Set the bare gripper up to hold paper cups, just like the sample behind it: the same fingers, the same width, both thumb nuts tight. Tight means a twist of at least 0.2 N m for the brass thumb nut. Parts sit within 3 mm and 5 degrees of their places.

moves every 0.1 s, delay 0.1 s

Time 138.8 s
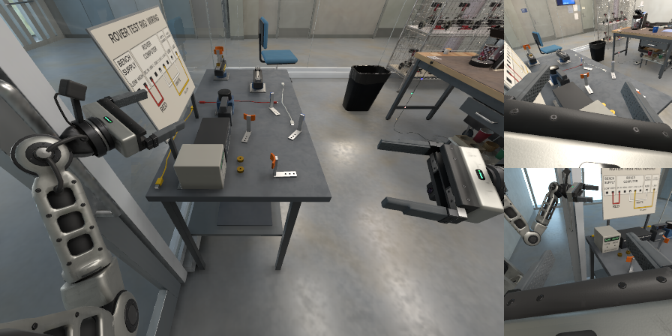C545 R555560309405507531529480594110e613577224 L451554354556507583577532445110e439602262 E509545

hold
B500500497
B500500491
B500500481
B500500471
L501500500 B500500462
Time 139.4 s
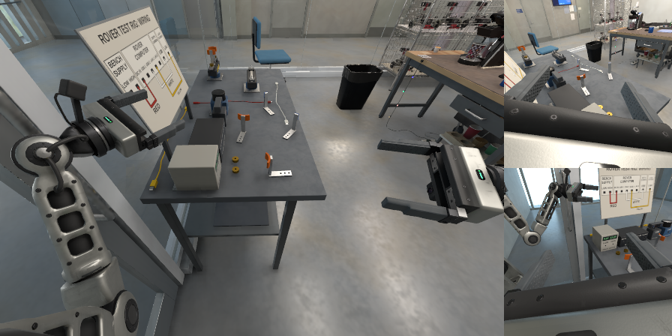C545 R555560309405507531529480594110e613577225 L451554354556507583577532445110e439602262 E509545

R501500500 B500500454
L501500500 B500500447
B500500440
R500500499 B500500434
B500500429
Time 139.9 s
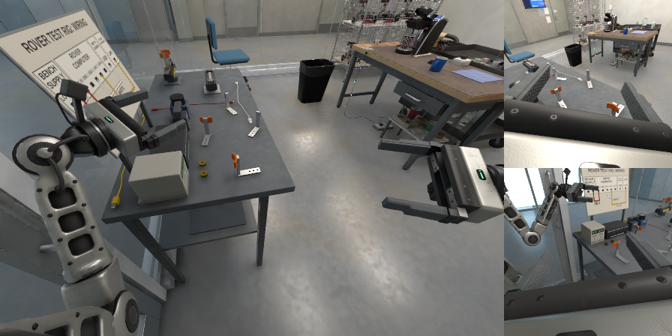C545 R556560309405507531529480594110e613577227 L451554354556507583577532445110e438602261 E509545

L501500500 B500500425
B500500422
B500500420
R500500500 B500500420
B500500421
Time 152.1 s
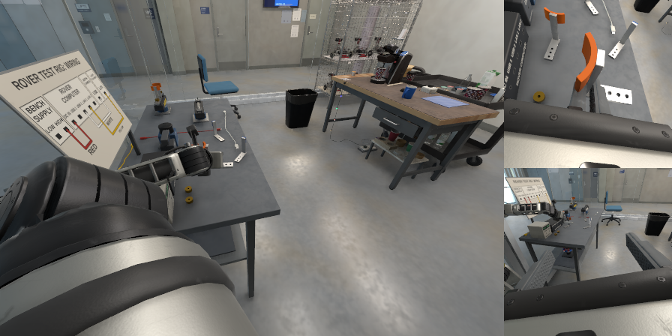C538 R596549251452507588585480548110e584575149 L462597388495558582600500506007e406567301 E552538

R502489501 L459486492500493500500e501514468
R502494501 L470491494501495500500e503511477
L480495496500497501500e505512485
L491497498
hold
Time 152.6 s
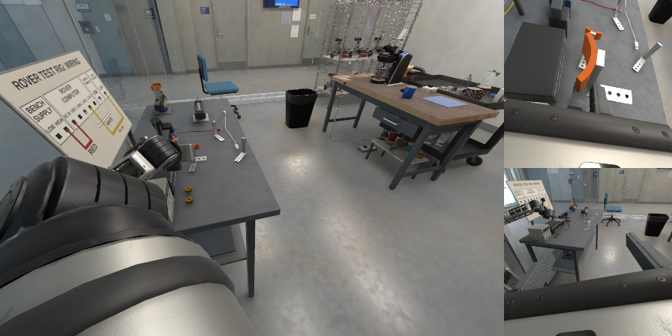C538 R597545251452507588585480548110e586573151 L442590385487558581599500516007e407575285 E552538

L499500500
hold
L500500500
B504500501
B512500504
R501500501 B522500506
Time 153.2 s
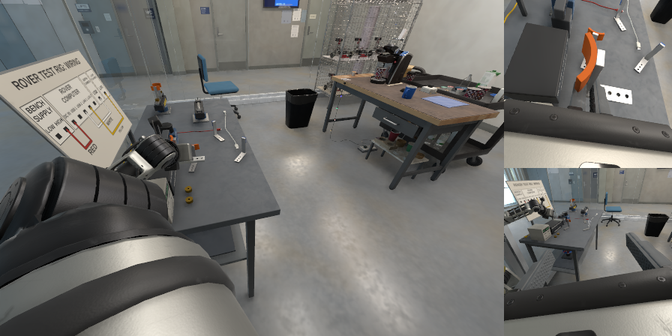C538 R597545251452507588585480548110e586573151 L441589385486558581599500516007e407575285 E552538

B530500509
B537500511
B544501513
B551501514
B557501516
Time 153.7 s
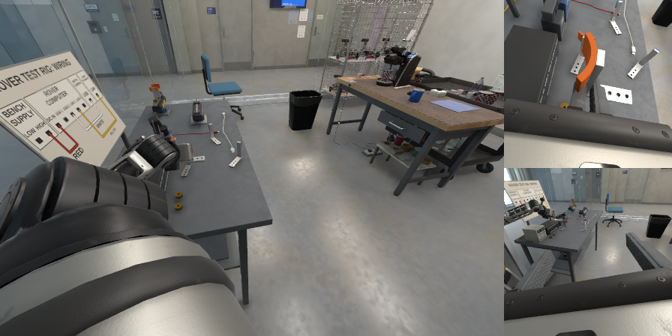C538 R597544251452507588585480548110e586573151 L441589385487558581599500516007e407575285 E552538

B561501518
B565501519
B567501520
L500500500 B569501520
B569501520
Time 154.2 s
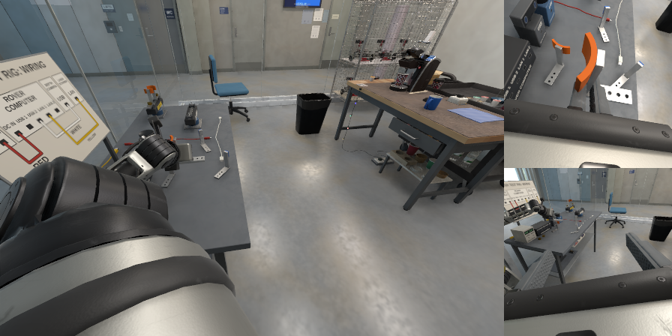C538 R597545251452507588585480548110e586573151 L441589385486558581599500516007e407575284 E552538

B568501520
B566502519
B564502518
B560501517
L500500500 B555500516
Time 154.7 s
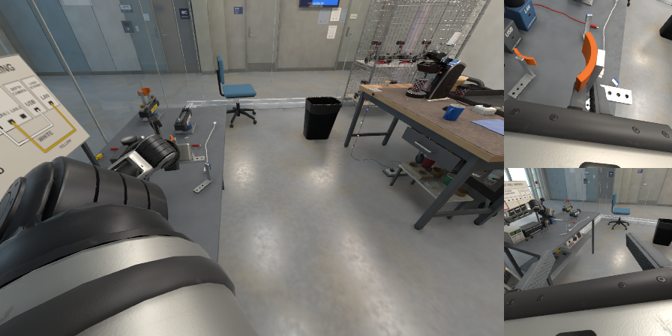C538 R597545251452507588585480548110e586573151 L441589384486558581599500516007e407575284 E552538

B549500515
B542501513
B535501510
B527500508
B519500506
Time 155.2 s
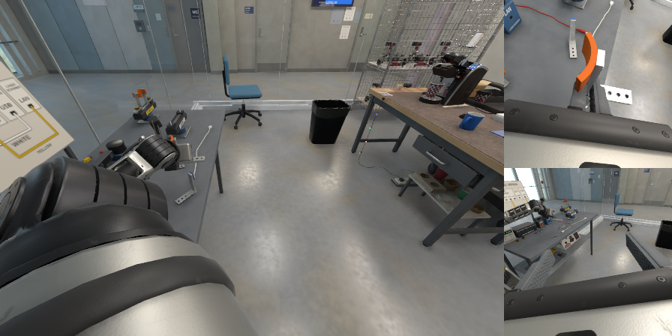C538 R597545251452507588585480548110e586573151 L441590384486558580599500516007e407575284 E552538

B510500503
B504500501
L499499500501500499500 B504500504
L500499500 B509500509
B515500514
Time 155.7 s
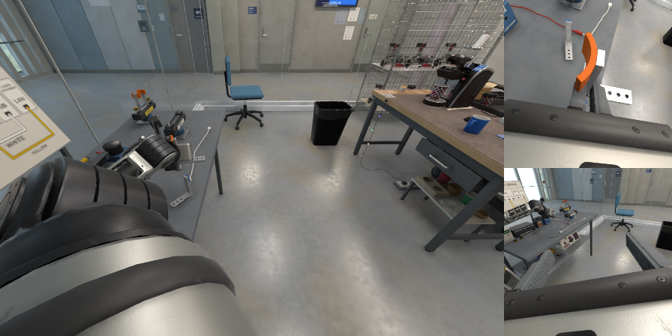C538 R597544251452507588585480548110e586573151 L441589385487557581599500516007e407576284 E552538

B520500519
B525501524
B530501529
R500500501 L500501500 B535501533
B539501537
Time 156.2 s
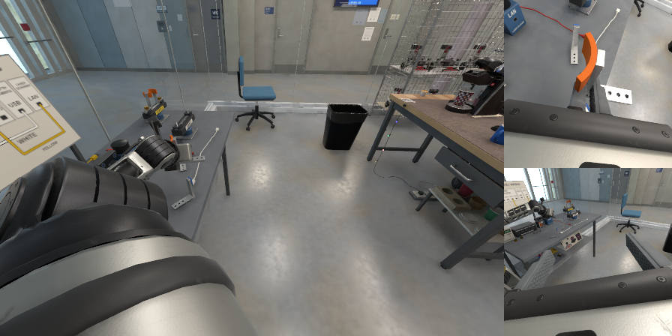C538 R597544251452507588585480548110e586573151 L441589385487557581599499516007e407576284 E552538

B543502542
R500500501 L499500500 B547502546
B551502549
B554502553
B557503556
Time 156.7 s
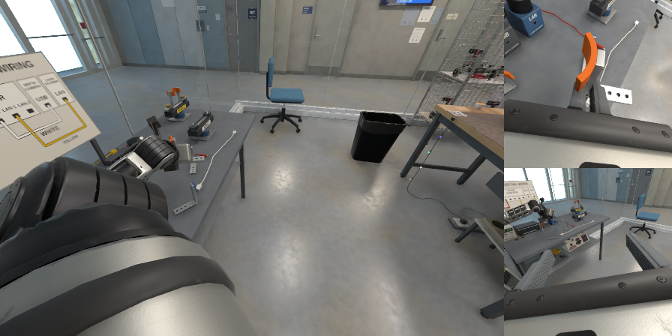C538 R597544252452507588585480548110e586573151 L441589384487557581599499516007e407576283 E552538

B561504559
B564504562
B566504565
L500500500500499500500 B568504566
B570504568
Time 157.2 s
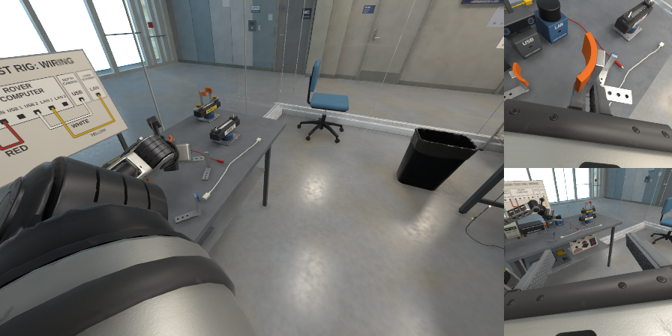C538 R597545252452507588585480548110e586573151 L441589384487557581599500516007e407576283 E552538

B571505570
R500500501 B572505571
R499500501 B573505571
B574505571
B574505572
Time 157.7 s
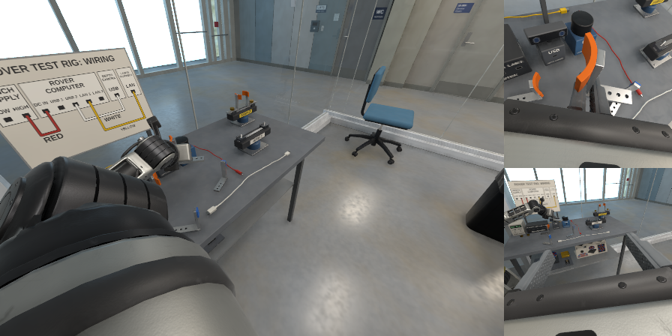C538 R597544252452507588585480548110e586573151 L441589384486557581599499517007e407576284 E552538

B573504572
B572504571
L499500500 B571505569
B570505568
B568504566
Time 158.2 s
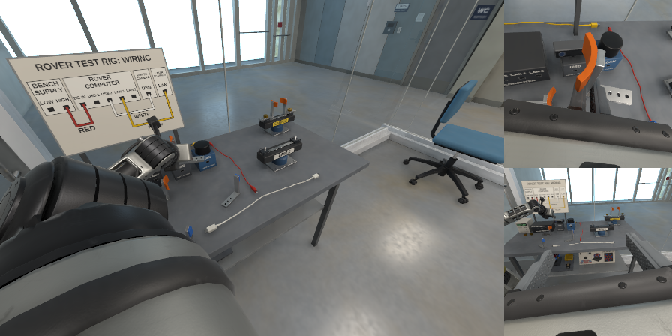C538 R597545252452507588585480548110e586573151 L441589384486557581599499517007e407576284 E552538

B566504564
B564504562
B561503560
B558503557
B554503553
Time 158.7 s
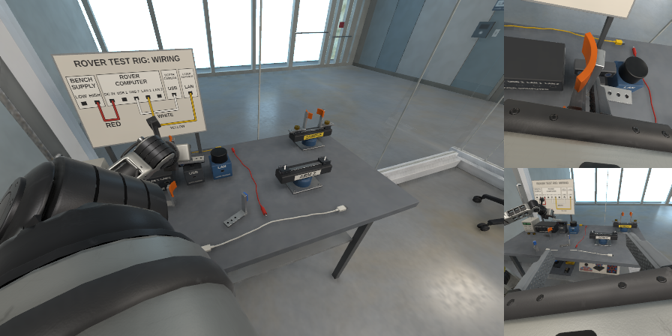C538 R597545252452507588585480548110e586573151 L441590384486557581599499517007e407576283 E552538

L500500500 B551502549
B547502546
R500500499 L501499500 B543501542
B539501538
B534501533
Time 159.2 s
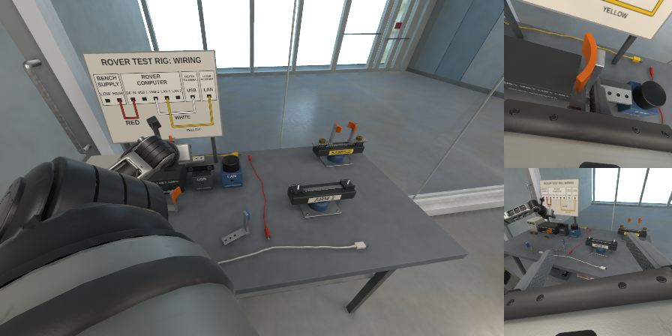C538 R597545252452507588585480548110e586573151 L441589384486557581599500517007e407576284 E552538

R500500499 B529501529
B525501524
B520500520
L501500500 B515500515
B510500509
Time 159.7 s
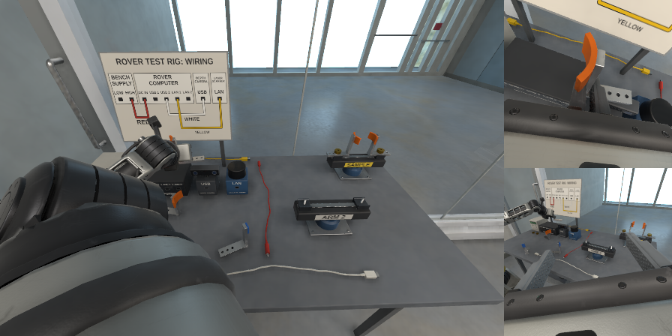C538 R597545252452507588585480548110e586573151 L441590384486557581599500517007e407576284 E552538

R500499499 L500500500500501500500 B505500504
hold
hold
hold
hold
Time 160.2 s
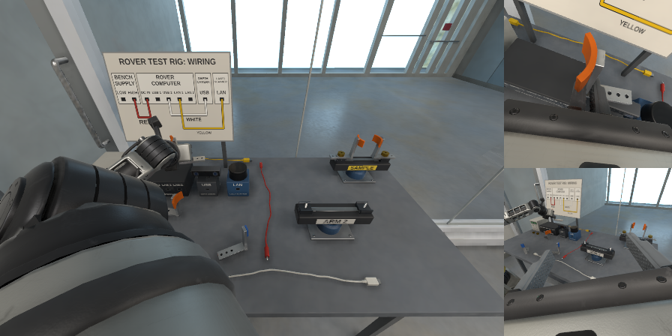C538 R597544251452507588585480548110e586573151 L441590385487557581599500516007e407576284 E552538

L512500499499500500500
L526501497498501500500
L542502496496501501500
L553502494495502501500
L559502492495502500500
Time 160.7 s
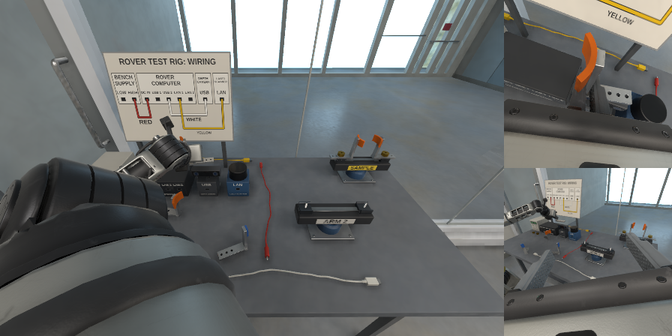C538 R597544251452507588585480548110e586573151 L452590383487560579599501515007e409576292 E552538

L561502490495503499500e524500549
L561501490496504499500e529499548
L561500489496504499500e534498546
L560500487497504499500e540502540
L560499485498505498500e545509530
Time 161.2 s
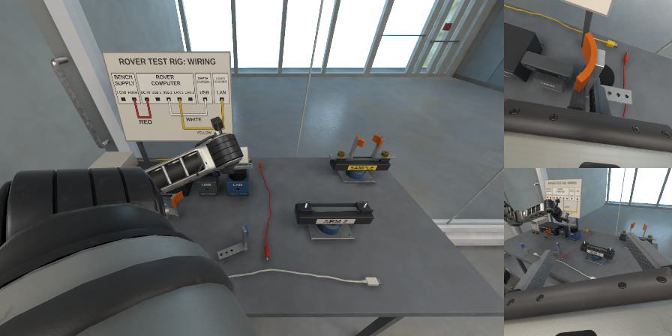C538 R597544251452507588585480548110e586573151 L485591378491566575599502510007e423576318 E552538

L561498482499506497500e549516520
L561498480499507496500e552519512
L561498479500508496500e552519506
L560499478501508496500
L559500476502508497500
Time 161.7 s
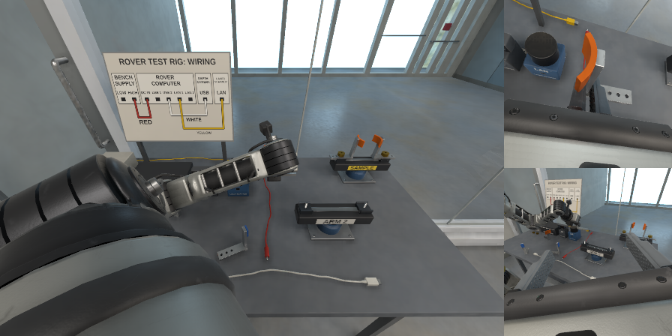C538 R597545251452507588585480548110e586573151 L517590368502567574600497500007e451583328 E552538

L558501475503508498500
L557502474503508499500
L556504472503508500500
L555505472504507501500
L553506472505507501500
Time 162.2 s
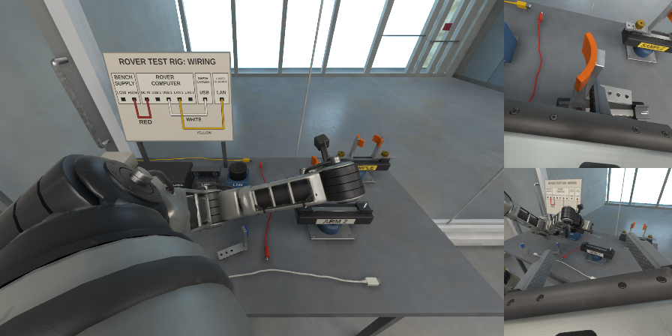C538 R597544251452507588585480548110e586573151 L549591354514563576599496485007e478588326 E552538

L547507475505507501500e536502483
L539508479504506501500
L526509486502504501500
L514510493
L505507497500501500500
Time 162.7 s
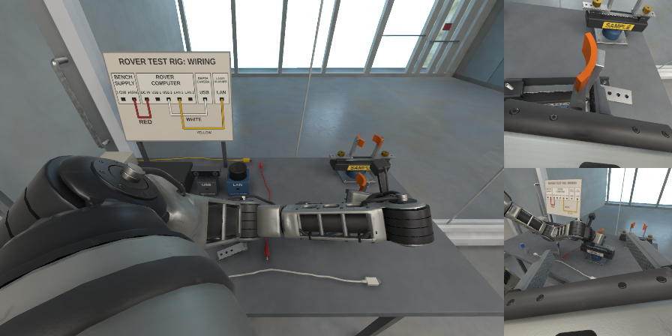C538 R597544251452507588585480548110e586573151 L572595341520557579597500475007e496588318 E552538

hold
hold
hold
L500500500e500494506
Le501484518
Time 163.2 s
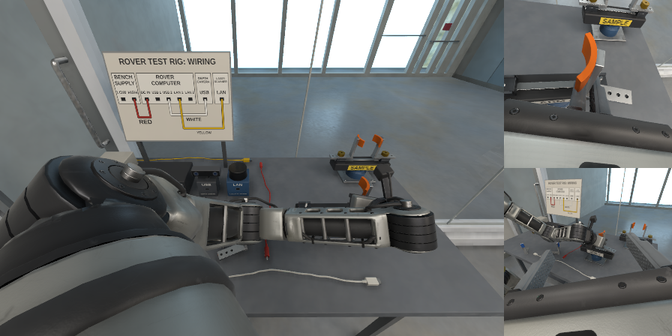C538 R597544251452507588585480548110e586573151 L573597340521558579597500474007e496588317 E552538

Le502477526
Le503474526
Le504471523
Le505470521
Le506470518
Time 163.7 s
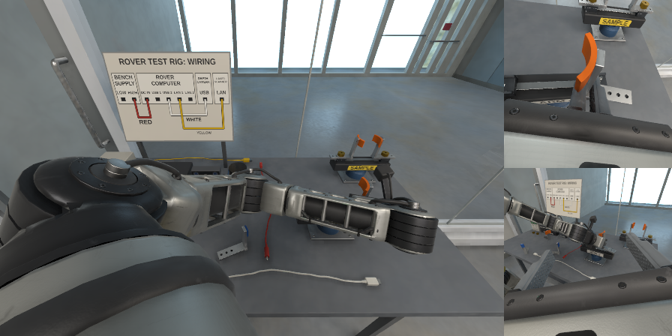C538 R597545251452507588585480548110e586573151 L573597340521557579597500474007e498577329 E552538

Le507469516
Le508468514
Le508469511
Le509466509
Le511465506
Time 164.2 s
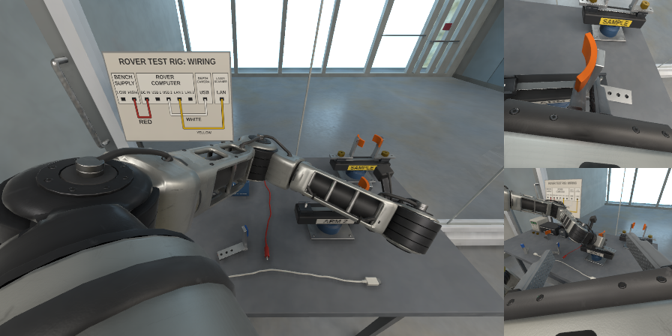C538 R597544251452507588585480548110e586573151 L573597340521557579597500474007e502560337 E552538

Le510467504
L500500500
hold
hold
hold
L499499505500494500500
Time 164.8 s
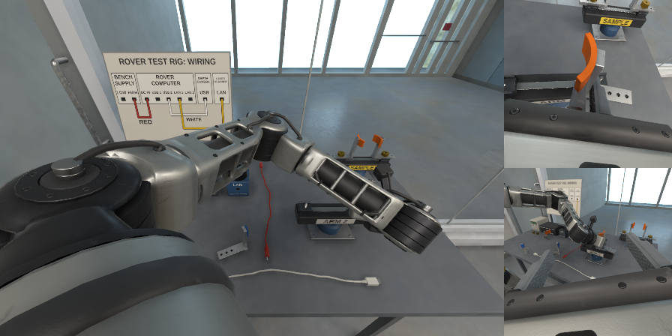C538 R597544251452507588585480548110e586573151 L573597340521558579597500474007e505547339 E552538

L498499510500489500500
L498500512500486500500
L497500512500485500500
L497501509500489500500
L499503505500493499500
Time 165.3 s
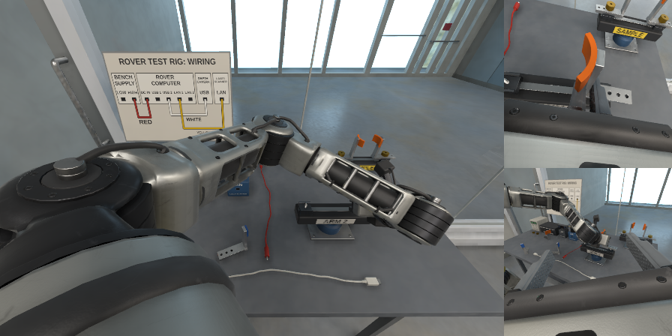C538 R597544251452507588585480548110e586573151 L572597346505558582600500494007e509549336 E552538

hold
hold
hold
L500500501
L500501501
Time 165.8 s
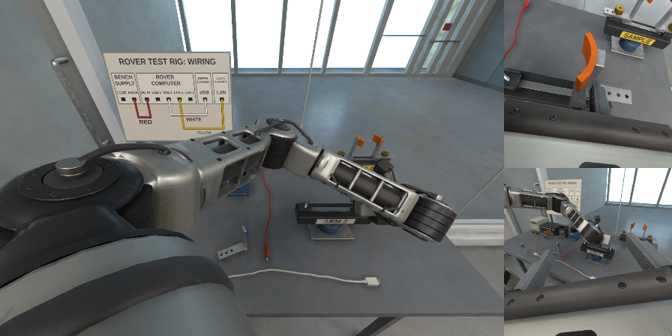C538 R597544251452507588585480548110e586573151 L572598347500558582600500500007e510550335 E552538

L500503500
L500505500
L500505500
L500505500
L500506500
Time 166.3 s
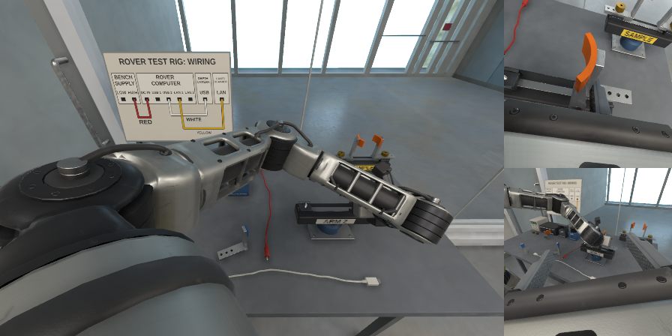C538 R597544251452507588585480548110e586573151 L572600347500558582600500500007e510550335 E552538

L500506500
L500506500
L500505500
L500505500
L500505500
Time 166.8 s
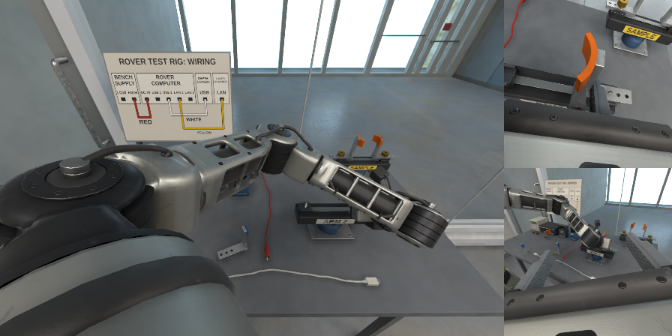C538 R597544251452507588585480548110e586573151 L572603347500558582600499500007e510552334 E552538

L500503500
hold
hold
L500500500500500500500
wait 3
L500500500500500500529
hold
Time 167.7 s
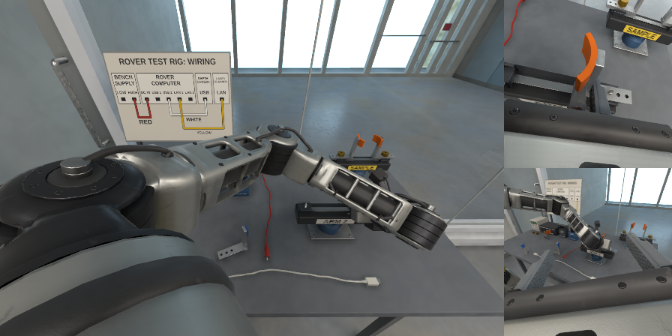C538 R597544251452507588585480548110e586573151 L572603347501557582600499500007e510553334 E552538

hold
hold
L500500499
L500497491499500501500
L500494480
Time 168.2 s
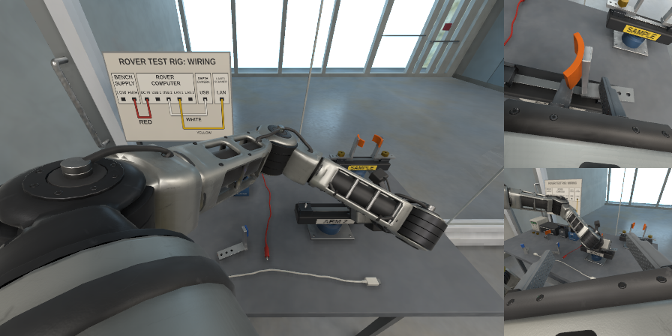C538 R597544251452507588585480548110e586573151 L572603346500557582600499500036e510553334 E552538

L500490472
L499488468500499500500e512495492
L492490471496495497500e509491496
L482496476491489493500e500490503
L467504482485479488500e486492513
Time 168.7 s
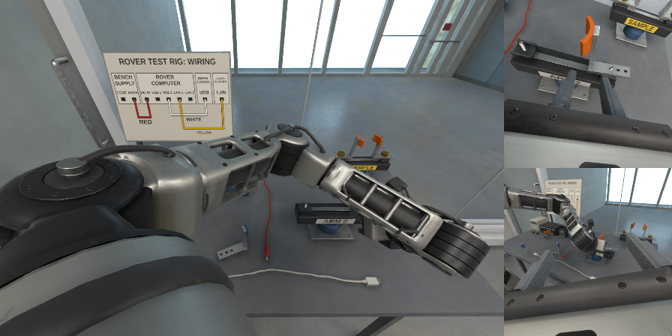C538 R597544251452507588585480548110e586573151 L569598331498561579600497505036e514550331 E552538

L454510486480470484500e473491522
L444514489478463484500e463487527
L440513491478458486500e456479528
L437510496482456489500e450476526
L436506502486456490500e437487523
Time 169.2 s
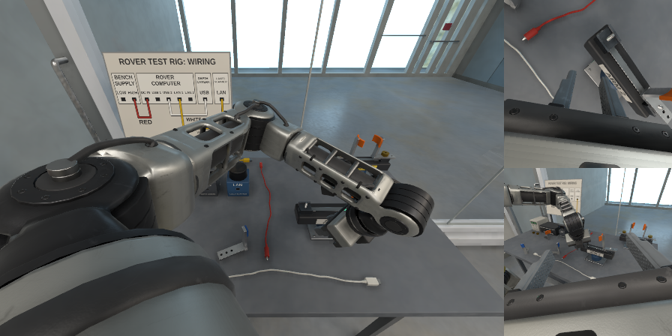C538 R597545251452507588585480548110e586573151 L542604325479587544574484566036e500544342 E552538

L436503508490459490500e426496517
L438500514494462491500
L440497519497465492500
L442496522499468492500
L444494525500471491500
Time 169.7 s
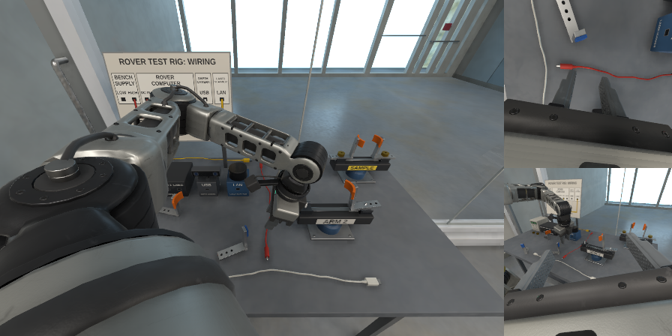C538 R597545251452507588585480548110e586573151 L508604332476596515509487599036e460539350 E552538

L445492527501472491500
L446492529502473491500
L446492529502474491500
L446493528502473491500
L445495527501472491500
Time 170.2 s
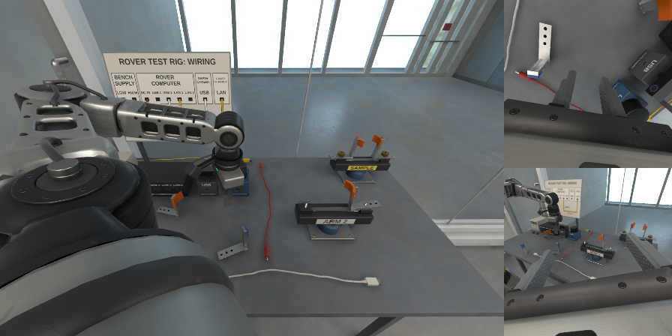C538 R597545251452507588585480548110e586573151 L479600348489599507456489589036e418533332 E552538

L443497525500471492500e466495454
L442499523500470493500e474499458
L442503520500469494500e480500463
L441506517499468496500e485500469
L440509513499467497500e489500474
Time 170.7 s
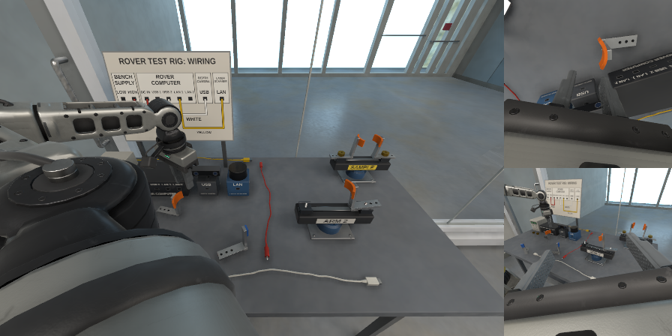C538 R597544251452507588585480548110e586573151 L447599360500600503414498550036e400530308 E552538

L439512510499466498500e492502479
L439516506499464499500
L440519502498464500500
L441520501499465500500
L441520500499465501500
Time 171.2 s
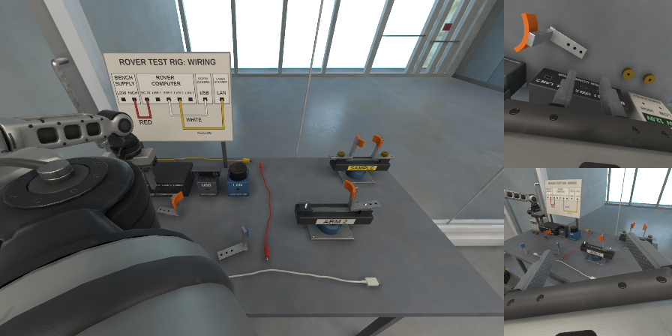C538 R597545251452507588585480548110e586573151 L414608364502600501401502486036e396531298 E552538

Re500501500 L448521500499469501500e500510500
L459521500499475501500e501513503
L474519500500484501500
L487516501500493501500
L496510501500498501500
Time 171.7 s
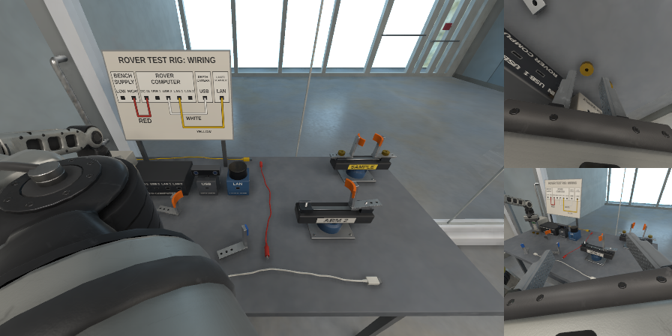C538 R597543251452507588585480548110e587573151 L392618365501600500418501443036e396535298 E552538

L499504500
hold
hold
L502506501500496500500
L504512502500492500500
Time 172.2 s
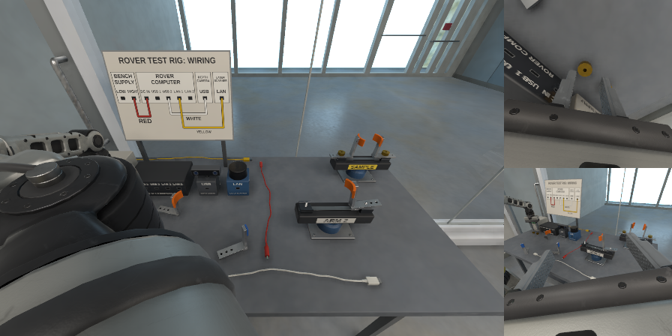C538 R597544251452507588585480548110e587573151 L391620365500600500419500442036e397536299 E552538

L504515502500494500500
L502516501500497500500
L501515500
L500512500
L500507500
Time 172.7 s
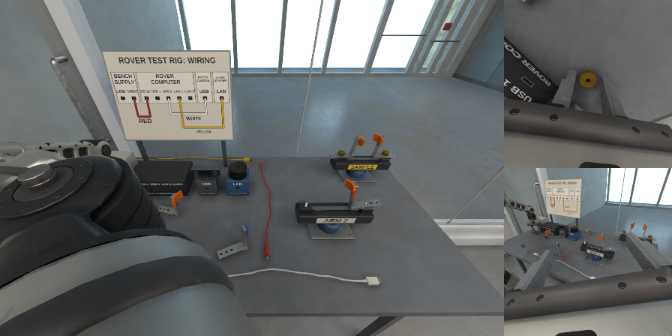C538 R597544251452507588585480548110e587573151 L393628365500600500423500436036e398539301 E552538

L500502500
hold
hold
L500500500500500500464
hold
L500500500
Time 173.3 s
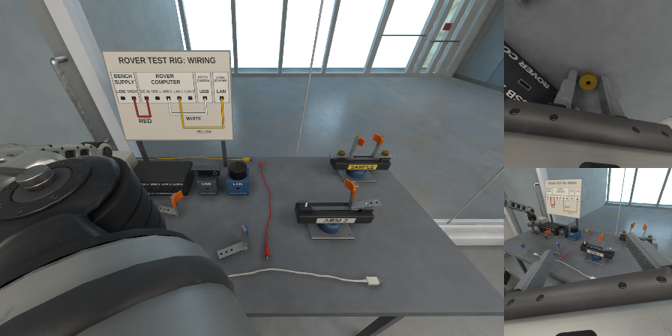C538 R597544251452507588585480548110e587573151 L393629365500600500423500436025e398540302 E552538

hold
L501494500
L503483499500499500500
L510474499
L521469498500499500500
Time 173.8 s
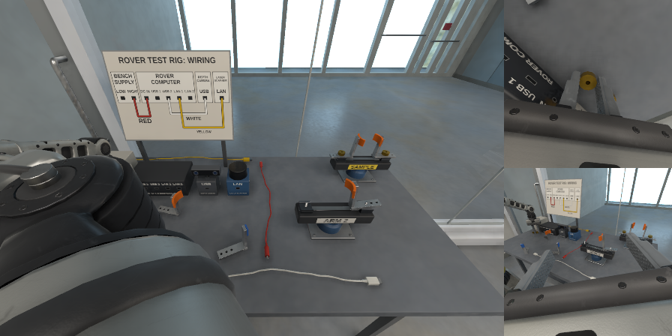C538 R597544251452507588585480548110e587573151 L394624365500600500424500435025e397538301 E552538

L532467497500498500500
L543465496500497500500e497486490
L550465495500496500500
L553468495500496500500
L555473494499496499500
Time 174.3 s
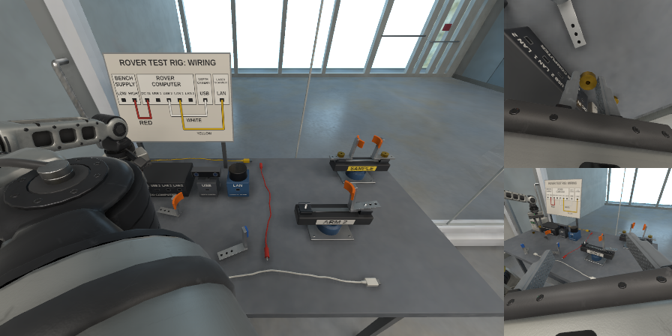C538 R597545251452507588585480548110e586573151 L415607363499600501427500431025e396531296 E552538

L558476495499496499500
L559479495499496499500e507500520
L559482494500496500500e509503524
L560483494500496500500e512504529
L561484494500495499500
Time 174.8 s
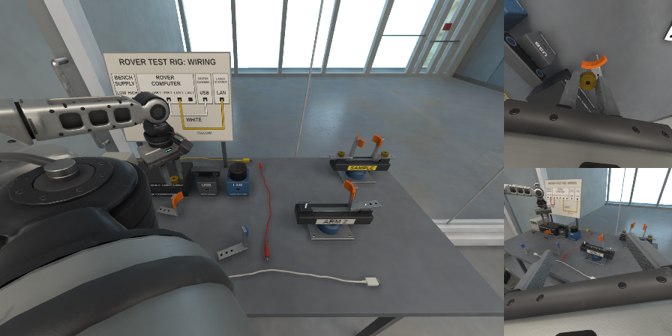C538 R597545251452507588585480548110e586573151 L447595359499600500433500426025e399529304 E552538

L560486494500495499500
L560487494500496500500
L561488494500496500500
L562488494500495499500
L561489494500495499500
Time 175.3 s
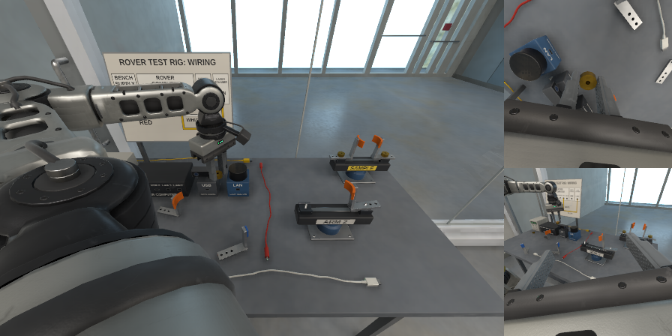C538 R597545251452507588585480548110e586573151 L480587356499600501439500421025e412531325 E552538

L561489494500496500500
L561489495500496500500
L561490494500495499500
L561491494500495499500
L562491494500496500500e561500519
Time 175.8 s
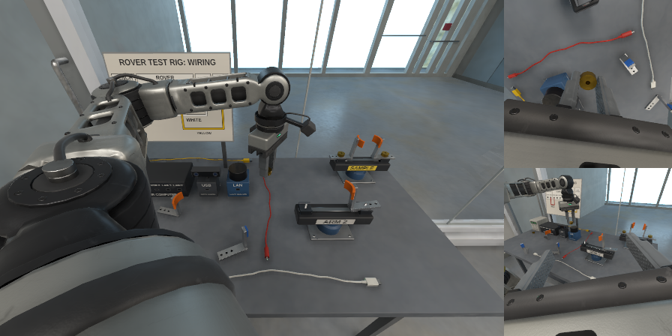C538 R597545251452507588585480548110e586573151 L514581352500600500447500415025e439534345 E552538

L562492494500496500500e561496513
L562492494501496499500
L561493494501496499500
L562495494500496499500
L562497494500496499500
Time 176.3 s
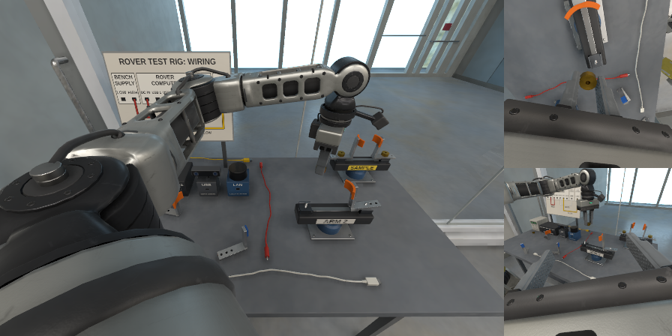C538 R597544251452507588585480548110e586573151 L548577348500600500454500411025e473533350 E552538

L562499494501496499500
L557503495501496499500
L550509496500496500500
L536516498
L520523499501499499500
